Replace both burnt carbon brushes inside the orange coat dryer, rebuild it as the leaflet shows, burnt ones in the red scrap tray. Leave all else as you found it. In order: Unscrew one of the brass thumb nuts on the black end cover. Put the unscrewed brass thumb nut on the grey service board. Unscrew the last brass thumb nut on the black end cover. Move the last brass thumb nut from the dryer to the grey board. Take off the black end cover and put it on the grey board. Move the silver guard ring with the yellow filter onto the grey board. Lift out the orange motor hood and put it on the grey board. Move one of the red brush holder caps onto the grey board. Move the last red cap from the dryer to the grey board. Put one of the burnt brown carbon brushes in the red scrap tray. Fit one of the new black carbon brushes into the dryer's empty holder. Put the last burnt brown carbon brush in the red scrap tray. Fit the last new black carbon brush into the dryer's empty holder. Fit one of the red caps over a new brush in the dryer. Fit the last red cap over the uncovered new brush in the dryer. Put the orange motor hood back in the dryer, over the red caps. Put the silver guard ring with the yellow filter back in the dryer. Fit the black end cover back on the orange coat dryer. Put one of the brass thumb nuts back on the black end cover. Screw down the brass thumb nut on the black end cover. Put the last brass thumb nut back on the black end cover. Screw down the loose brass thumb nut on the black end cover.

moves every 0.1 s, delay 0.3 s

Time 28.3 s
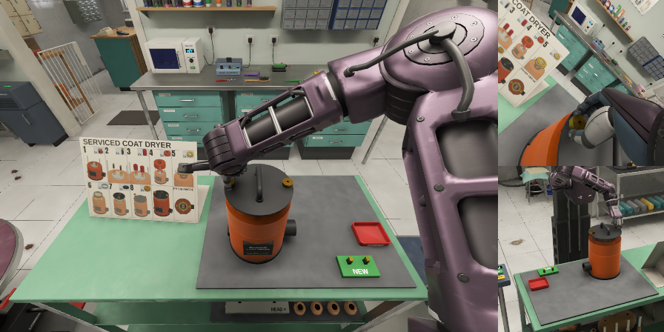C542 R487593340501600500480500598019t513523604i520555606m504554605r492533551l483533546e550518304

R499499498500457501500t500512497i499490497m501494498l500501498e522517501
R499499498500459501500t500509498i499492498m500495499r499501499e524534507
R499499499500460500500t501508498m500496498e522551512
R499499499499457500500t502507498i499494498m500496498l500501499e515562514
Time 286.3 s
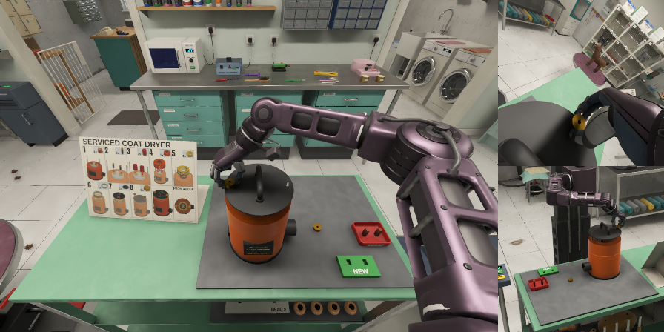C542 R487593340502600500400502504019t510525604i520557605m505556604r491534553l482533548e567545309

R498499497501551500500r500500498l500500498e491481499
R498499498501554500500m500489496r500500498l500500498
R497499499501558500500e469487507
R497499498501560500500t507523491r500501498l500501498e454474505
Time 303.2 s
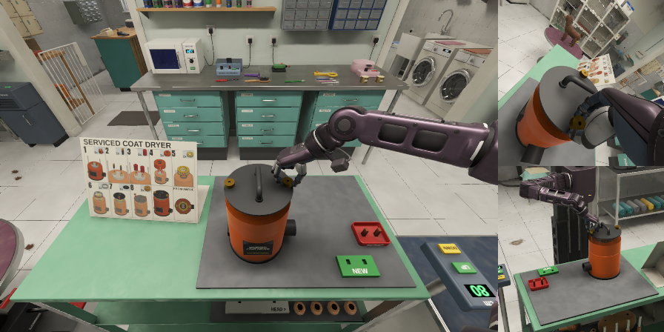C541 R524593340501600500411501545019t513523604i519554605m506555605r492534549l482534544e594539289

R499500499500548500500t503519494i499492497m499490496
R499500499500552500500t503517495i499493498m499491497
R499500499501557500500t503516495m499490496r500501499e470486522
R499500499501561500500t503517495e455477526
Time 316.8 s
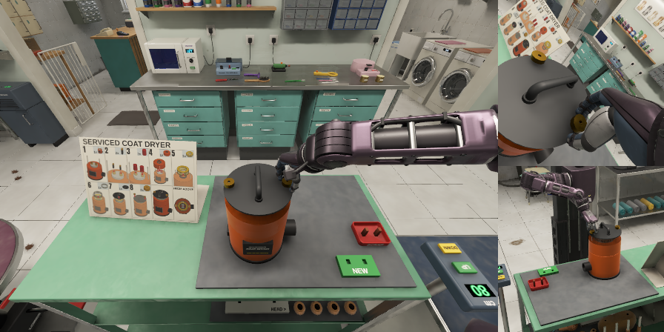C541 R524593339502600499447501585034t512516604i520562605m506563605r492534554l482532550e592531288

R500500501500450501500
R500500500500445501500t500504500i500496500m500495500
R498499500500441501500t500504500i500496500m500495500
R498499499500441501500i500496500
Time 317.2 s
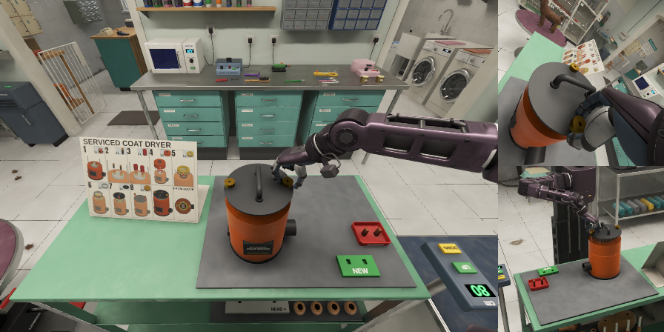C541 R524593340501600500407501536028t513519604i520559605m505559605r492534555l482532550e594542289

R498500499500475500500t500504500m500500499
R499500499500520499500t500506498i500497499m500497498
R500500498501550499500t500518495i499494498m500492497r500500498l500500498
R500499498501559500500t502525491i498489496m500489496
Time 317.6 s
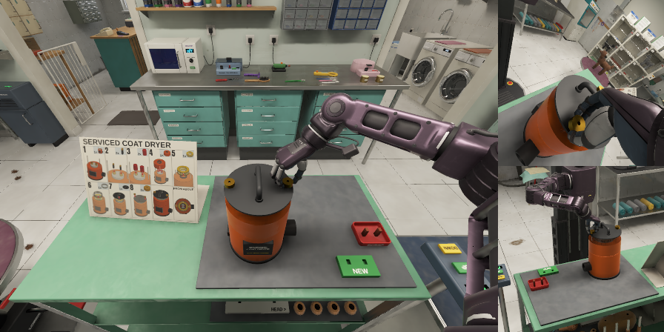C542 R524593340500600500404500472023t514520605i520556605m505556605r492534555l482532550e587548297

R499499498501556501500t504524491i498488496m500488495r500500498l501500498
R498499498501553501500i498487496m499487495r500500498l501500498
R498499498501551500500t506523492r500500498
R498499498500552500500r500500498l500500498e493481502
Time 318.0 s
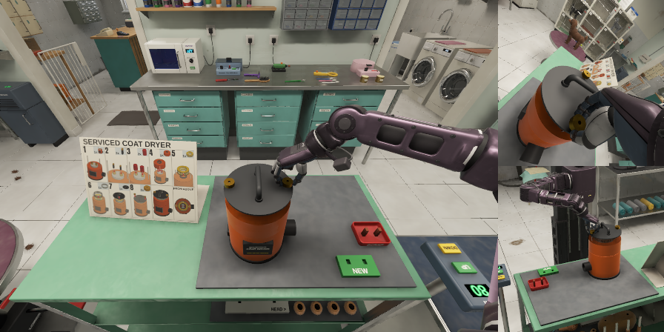C541 R524593340501600500409501541019t510524604i520556605m506556605r492534553l482532548e595544289

R498499499501554500500r500500498l500500498
R498499499501556500500
R497499499501559500500t506523491r500500498l500501498e465479525
R497499499501562500500e449460526
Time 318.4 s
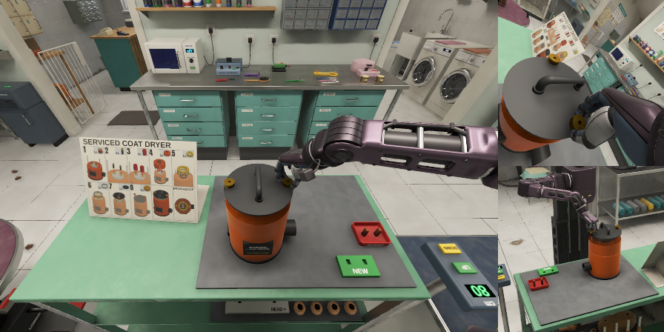C542 R524593340501600499457501590019t511524604i520556605m504555604r492534551l483533546e594538289

R497499499501562499500e436448522
R498499499501562498500r500501498l500501499e428448516
R498499499500563498500t505518494i499489497m500491497r500501499e425455510
R499499499500562498500t502507498i499496499m500496499e427466504
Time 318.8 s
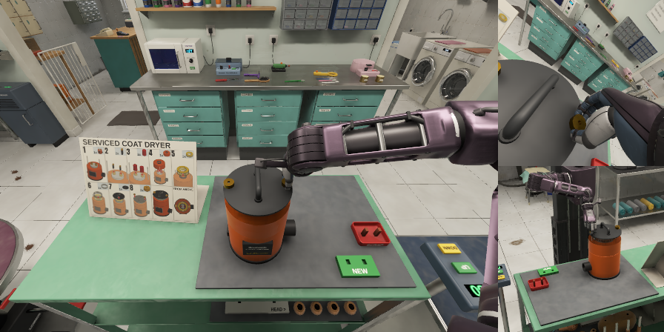C542 R524593340499600499535501594019t511524604i520556605m504555604r492534549l482533544e576526298

R499499499501560499500t500499500i500501500m500501500r500499501l500499501e433477501
R498498500501542499500t499497500i499503500m500503500
R498498500501519499500t500495500i500504500m500505500e480496500
R500499499t501493501i500505500m501505500r500500502l500500502
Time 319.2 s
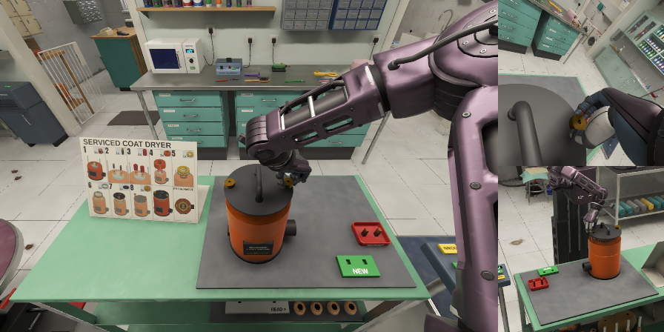C542 R524593340500600499593500537021t511523604i520557605m504555605r492534548l482534543e549512301

Ri500503500m501505500r500501504l500500503
R499499499500500500500m501503500l501499503
Rt501499500r500500503l501499502
Rr500499503l501499502
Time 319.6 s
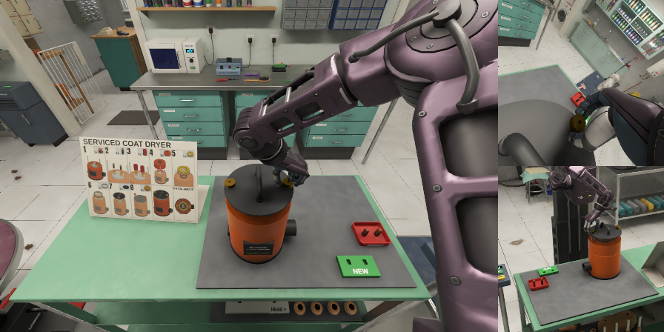C542 R524593340501600500598499521033t512517604i520563605m505562605r492534551l482533546e544511301

Rr499500502
R500500499500497500500l500500501
R500500499500479500500r500500501
R500499499500457500500l500501501
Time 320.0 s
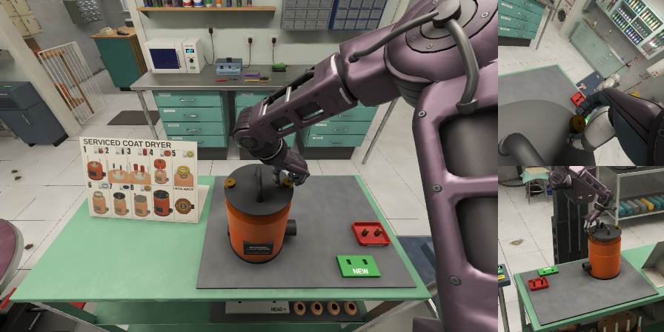C542 R524593340500600500598500521034t512516604i520563605m505563605r492534554l483532549e544511301

R499499498500443500500e533488485
R499499497500438500500e550500486
R498500497500438500500e570522490
R498500498500438501500e584544490
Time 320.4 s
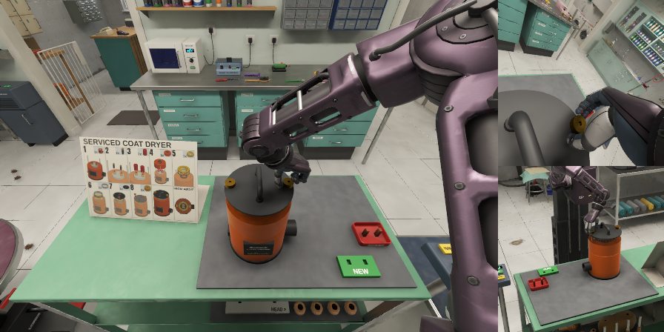C542 R525593340501600500577500563034t513516604i520563605m505563605r492534555l482533550e552508298

R500500500500438501500e581557486
R501499500500439501500e568558481
R501499500501443500500
R500499500501447500500
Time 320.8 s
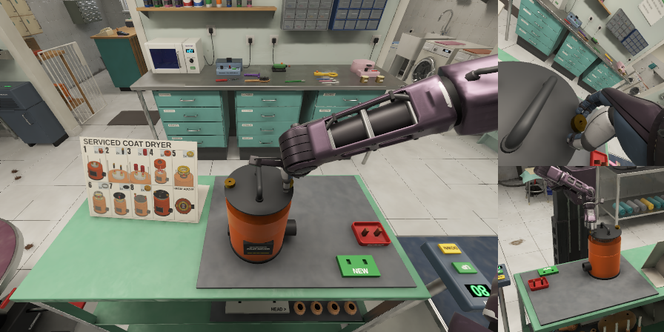C542 R524593340501600499495501600034t513516604i520563605m505563605r492534555l482533550e580521293

R499500500500451501500e516516490
R499500500499453501500e512525497
R499499501500454501500t500502500i500498500m500498500e508535504
R500500501500451501500t500505500i500495500m500495500e501536510
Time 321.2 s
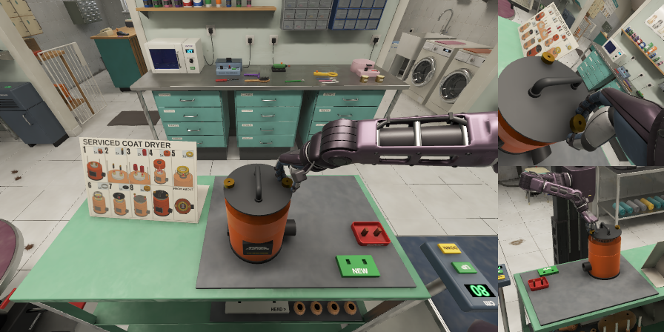C541 R524593340502600500437501577034t513516604i520563605m505563605r492534555l482533550e593532287

R500500500499446501500
R498500499499441500500t500505500i500495500m500495500
R497499499500439500500t500504500i500499500m500495500
R497500499500467501500t500501500i500499500m500499500
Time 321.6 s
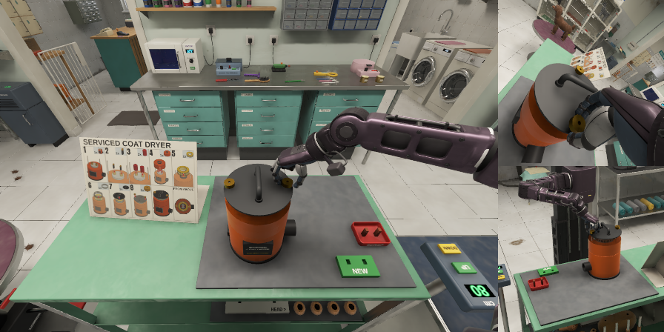C541 R524593340501600500402501522027t513520604i520559605m505559605r492534555l482533550e593545291

R498500499500511500500t500511497i500495498m500497498r500500499l500500499
R500500498501546499500t502521493i499490497m500493496r500500497l500500498
R500499497501559500500t503526490i498488496m500490496
R498498497501558501500t505524491l501500498
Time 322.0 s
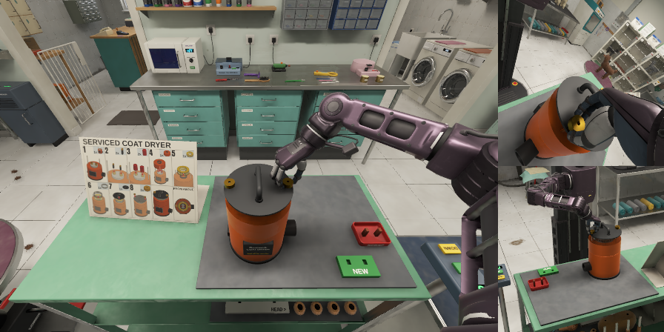C542 R524593340500600500402500480022t513521605i520556605m505556605r492534555l482533550e588548296

R498498498500555501500i498486496m499489496r500500498l501500498
R497499497500553500500r500500498e504483492
R497499498501553500500r500500498l500500498e496482500
R497498498501553500500t506524491r500500498l500500498
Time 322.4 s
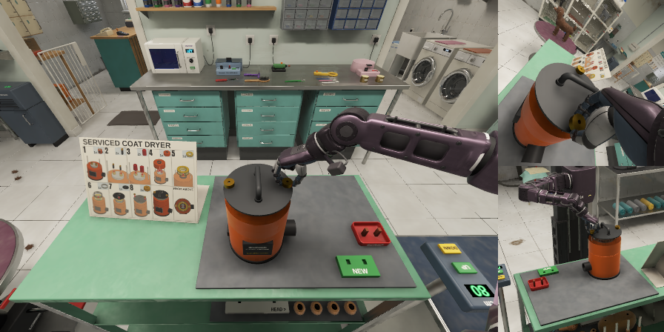C542 R524593340501600499421501561018t511524604i520556605m505554604r492534552l483533547e596544288

R497498498501557500500e479485517
R496499499501560500500t507524491r500500498l500501498e464472524
R496499499501562499500e449456526
R496499499501562499500e436446522
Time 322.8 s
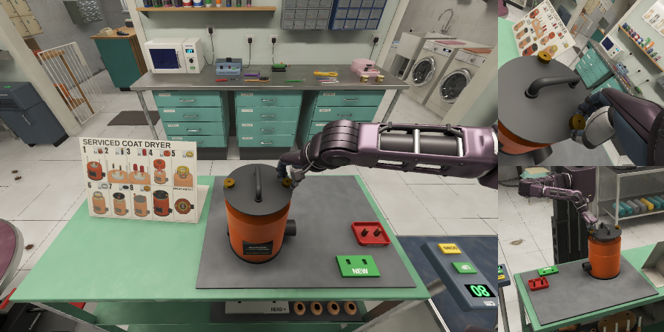C542 R524593340500600499472501596018t511524604i520556605m504554604r492533550l483533545e592538291

R497499499501562498500r499501499l500501499e426446516
R498499499501563498500t506521493i498488497m500491497e421451508
R498498500501562498500t502509498i499495499m500496499r500501500e422462502
R498498500501560499500t499499500i500501500m500501500r501499501l500499501e433478501
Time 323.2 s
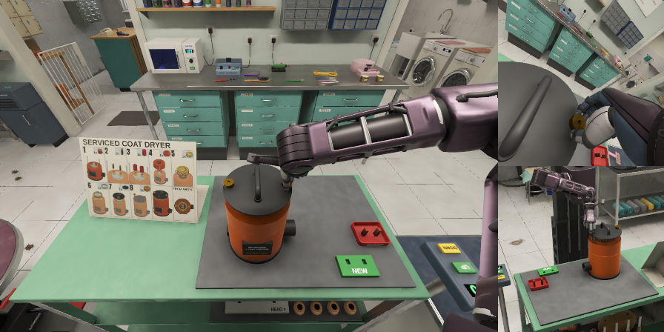C541 R524593340500600499561501579018t511524604i520556605m504554604r492534548l482534543e569520299

R499498501501525499500t499497500i500502500m500503500
R500499501501480500500t500495500i500504500m500504500
R501499500500449500500t501492500i500505500m500506500r500500502l500500501
R500499498500440500500t502494500i500504500m501506500r499501504l500499503e551502488
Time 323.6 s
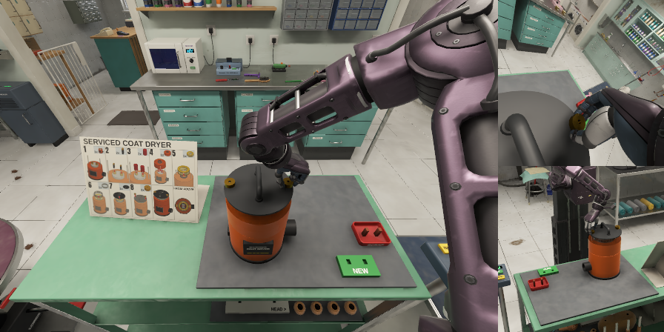C542 R524593340500600499594500533023t510522604i520558606m504557605r492533549l482534544e547510300

R499499497500438500500t502497500m501503500e567518489
R498499498500438500500r500500502e578538489
R499499500501437500500r500500502l500501503e580552485
R500500500501438501500e571558481
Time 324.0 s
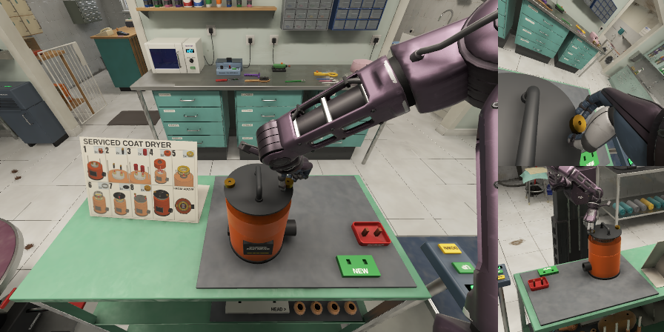C541 R524593340501600499548501588035t512516604i520563606m505563605r492534552l482533546e564511296

R501500500501442501500r500500502
R501499500500447500500r500500502
R499499500500450500500l501499501e517515489
R498499501500452501500e513524496
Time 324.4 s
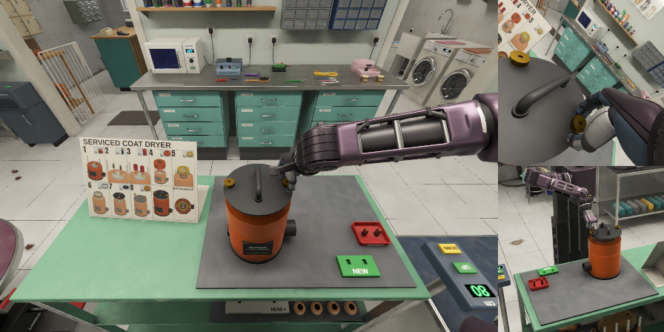C542 R524593340501600500459501591035t513516604i520563606m505563605r492534554l482534549e589530290

R499499501500454501500i500498500e509535503
R500500500500451501500t500504501i500494500m500496501e503539509
R500500500500447501500
R499500500500442501500t500504500i500494500m500495500
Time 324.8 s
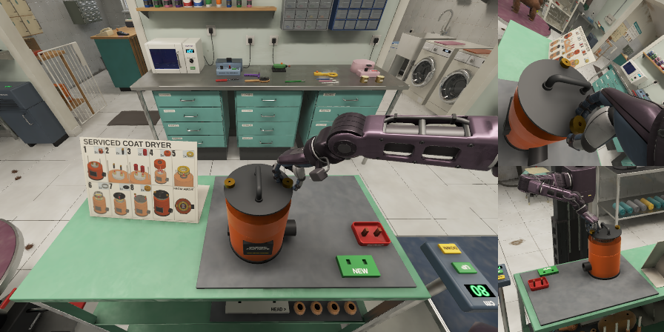C541 R524593340501600500417501555035t513516604i520563606m505563605r492534556l482533550e595538288

R497500499500439500500t500505500i500498500m500494500
R498500498500450500500t500503499i500497499m500498499e471504525
R499499499500473501500t501511497i500494498m500496498r500500498l500500499
R499499499500491500500t501521494i499490497m500493497l500500498
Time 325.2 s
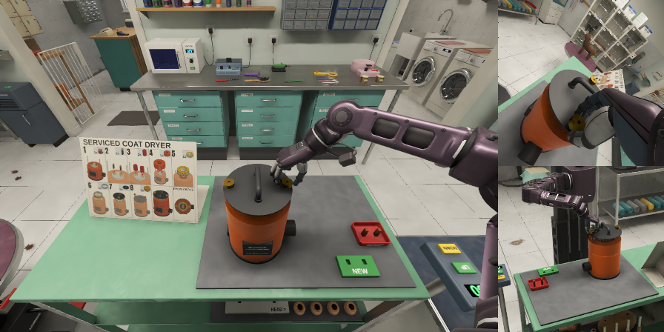C542 R524593340500600500403500474024t513520605i520557606m505556605r492534556l482533550e589548296

Rt501522493i499489497m500492497r500500497
Rt501519494i499491497m500493497l501500498
Rt501521493i498490497m500493497r500500498l501500498
R498499498501510499500t501518494i498491497r500500498
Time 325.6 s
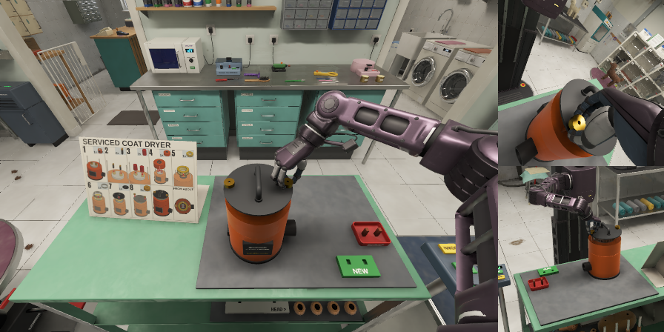C542 R524593340499600500408499460020t514522604i520555605m505555604r492534554l482533548e584548300

R499499498501532499500t501521493i498490497r500500498l500500498
R499499499501551500500t502523491i499489496m499492497r500500498l500500498e530490473
R499499499501559500500t502517495i499492498m499495499r500500498
R499499499501558500500t503520493i499490497m499493497r500500498l500501498e519475475
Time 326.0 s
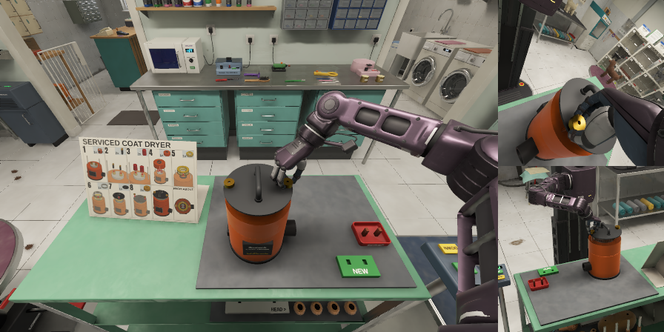C542 R524593340501600500403501476020t513522604i520555605m506555604r492534551l483533546e587547297

R498499499500553501500t503522492i498488496m500491496
R498500499500550501500t503524491i498487496m500490496r499501499
R498500499500550501500l500501499e499491498
R499499500500553500500t504525491i498487496m500488496r500501499
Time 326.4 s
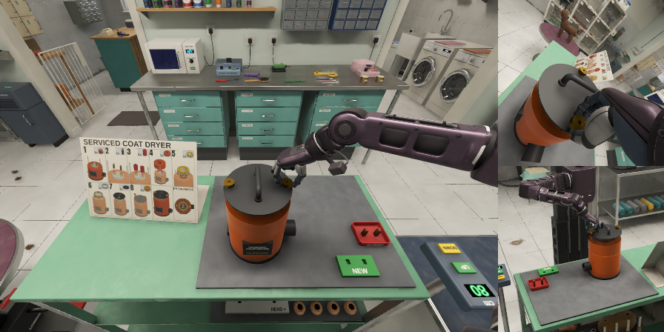C541 R524593340501600500417501556019t513523604i520555605m505556604r492533549l482534544e595539288

R499499500501555500500r500501499
R499499500501559500500e472487522
R498500500501561500500e457471526
R498500500500562500500e441455524
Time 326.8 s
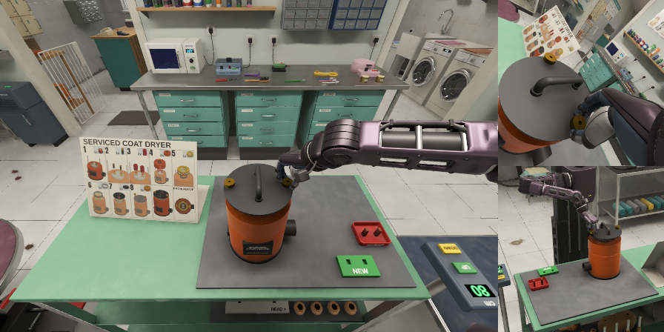C542 R524593340501600499465501594019t513523604i521555605m506556605r492535548l482535543e592536290

R499500500500563499500t504522492r500501499l500501500e428447518
R499499499500563499500i498488497m499489496e422451511
R500499499500563498500t503512497i499494498m499494498e420460505
R500499499500564499500t500501500i500499500m500499500r500499501l500499500e424473502
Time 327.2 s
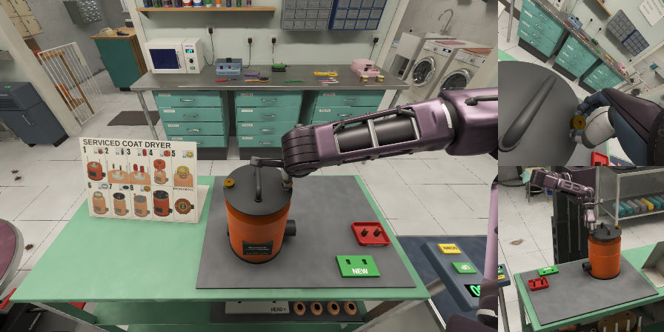C541 R524593340500600500544500590019t512523604i521554605m506556605r492535547l482535543e572521299

R499499499500542499500t499498500i500502500m500502500
R499499499500497500500t499497500i500504500m501504500e490491494
R500500498500459500500t500493500i499507500m500506500r500500501l500500501e524492490
R501499497500441500500t500495500m500506500r500498502l501498502
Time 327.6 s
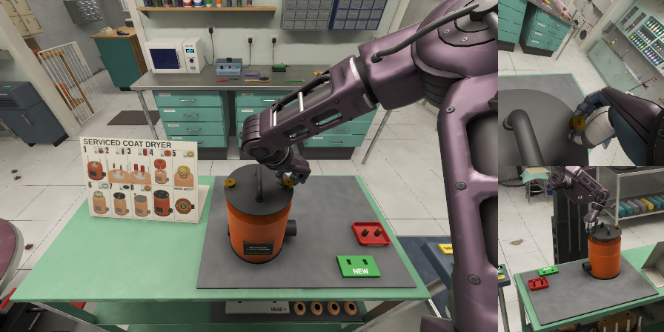C542 R525593340501600500594499533023t512521604i521556605m506558605r492535548l482535543e547509300

R499499497499438500500m499503500r500499505l501499504e566515491
R498500499499438500500r500500504e582536492
R498500500500438501500r500500503l500500502e586553489
R500499500501437501500r500500502l500500501e577559482
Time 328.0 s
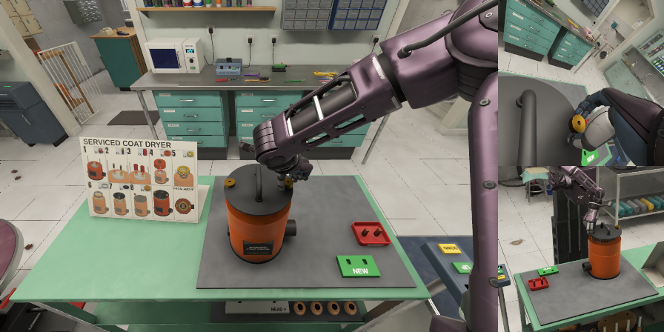C541 R524593340501600499546500589034t512516604i520562605m505563605r492533551l482533546e560509296

R501499500501441500500l500500501e557547479
R500499500501445500500r500500502l500500501
R499499500500450501500l500500501
R498499500500453501500l500500501
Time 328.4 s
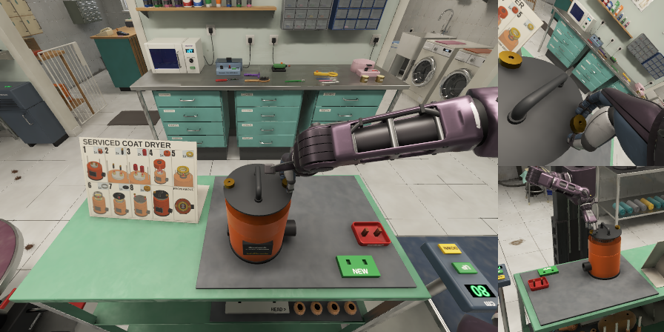C542 R524593340501600499467501594034t512516604i520562605m505563605r492533554l482533548e588528290

R499499501500454501500l500500501e510526500
R499499501500452501500t500505500i500495500m500495500l500500502e507540507
R500500500500447501500e499543514
R500500499500441501500t500505500i500494500m500495500
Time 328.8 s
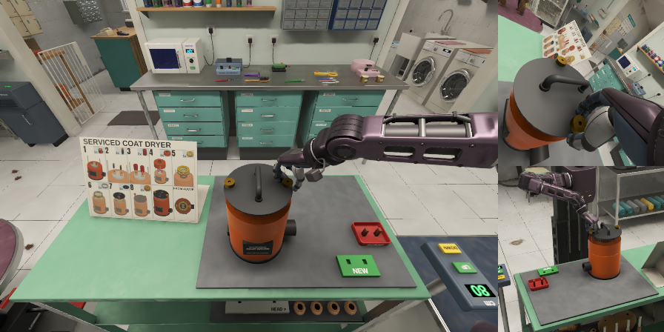C541 R524593340501600500422501562034t512516604i520562605m505563605r492533555l482533549e594535288

R498500499500439501500t500504500i500495500m500495500
R497500499500448501500t500504500i500499500
R498500499500488500500t501505499i499496499m500498499l500500499e494501505
R500500499501530499500t501517495i499492498m500495498r500501498l500500498
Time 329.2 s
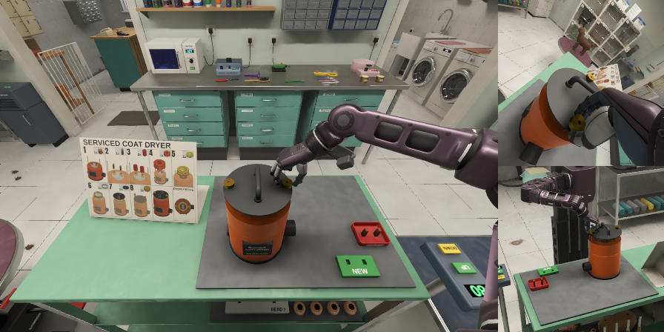C542 R524593340500600500400500492024t512521604i520557606m505558605r492533555l482533550e590548295

R500499498501553499500t501526490i498488496m500491496r500500497l501500498
R500499498501557500500t502524491l501500498e522483475
R499499499501555500500i498487495m500489495r500500498l501500498
R498499499501551500500r500500498
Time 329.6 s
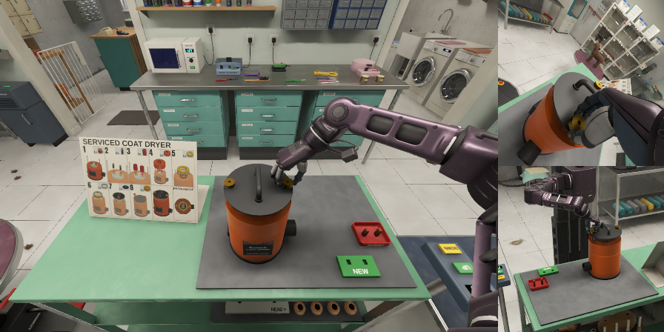C542 R524593340501600500400501508020t512524604i520556605m505557605r492534553l482533549e592547293

R498499499500551500500i498487496r500500498l500500498
R499499499501553501500i498488496r500500498
R499499499501556500500
R498499499502559500500t504522491r500500498l500500498
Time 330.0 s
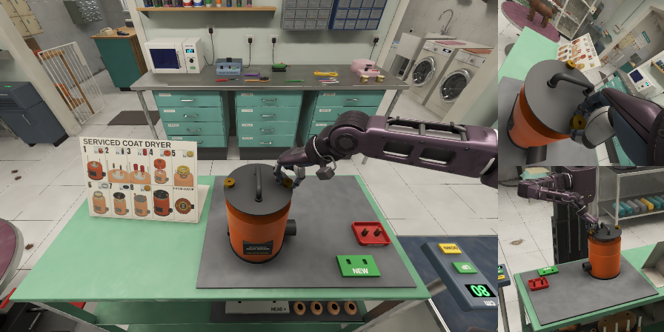C542 R524593340501600499431502572019t511524604i520555605m505557605r492533551l483533547e596540288

R497499499501561500500e460472526
R498499499501562500500e444453525
R498499500501562498500e431444521
R499499500500563498500t506522492r499501499l500501499e426449514
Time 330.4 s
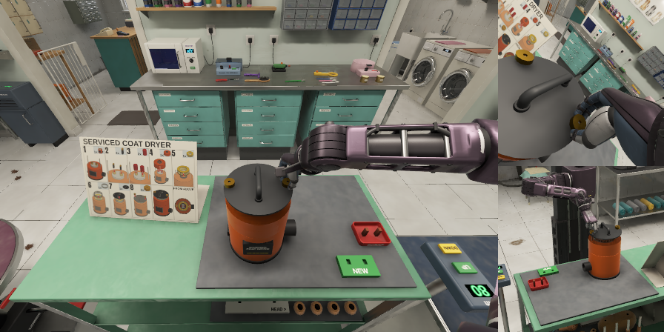C542 R524593340500600499501501600019t511524603i521555605m505557604r492533549l482533544e587535294

R500498499500563498500t504515496i498492498m499492498e425458508
R500498499501563499500t501504499i500498499m500498499r500500501l500500501e429470503
R500498499501556499500t500499500i500501500m500502500r501499501l500499501e439481501
R499498499501535499500t500497500i500504500m501504500
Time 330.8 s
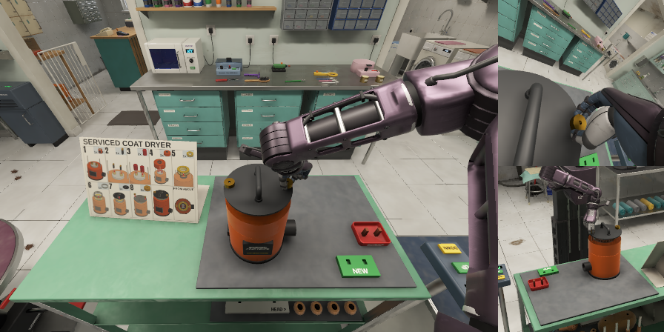C542 R524593340500600499575501567019t511524604i521555605m505557604r492534548l482534543e561516301

Rt501494500i499506500m500506500
Rt502494500i499506500r500500503l500500503
Ri499503500m500502500r499500503
Rt501498501m500500501l501499502
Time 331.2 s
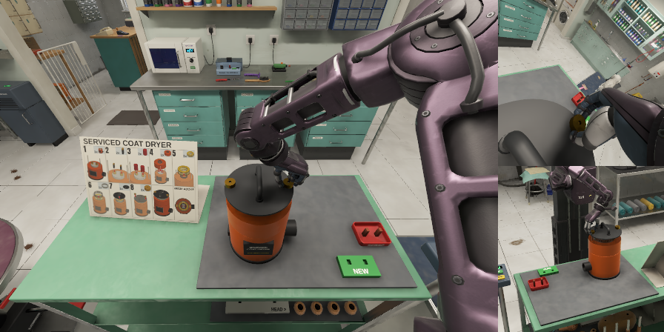C542 R524593340500600500598500521029t511519604i521561605m505562605r493533549l482533545e545511301

R499500499500483500500t501499501r499501503l501499502
R499500499500461500500r500501503l500500501e519489490
R500499498500445500500r500501503l500500501
R500499497499439500500t500503500i500498500m500497500r500500502l500501502e547497486
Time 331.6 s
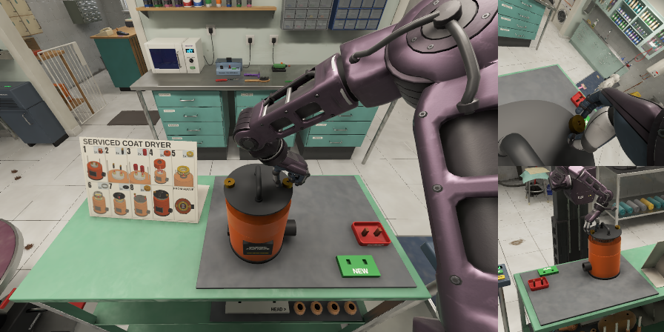C542 R524593340500600500596500527034t512516604i520563605m505563605r492533552l482532548e546511301

R499499498499438500500t500506500i500496500m500495500e567519490
R498500499500438500500i500496500m500494500e581540491
R499500500500438501500t500505500i500496500m500494500e583555487
R500500500501440501500t500504500i500496501m500499500e572559482
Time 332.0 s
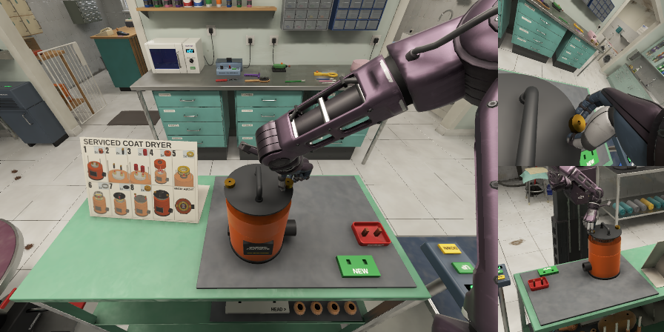C541 R524593340501600499549500587030t513518605i520561605m505560606r492534555l482533550e563510296

R500499500501472501500t500502499i500498500m500498499e539541490
R500499500501517500500t500511497i499496499m500494498r500500499l500500499e496510508
R497500499500549500500t501521493i498491497m500489496r500500497l500500498e462482521
R496500500500560500500t503526490i498488496m499487495l501500498e441462521
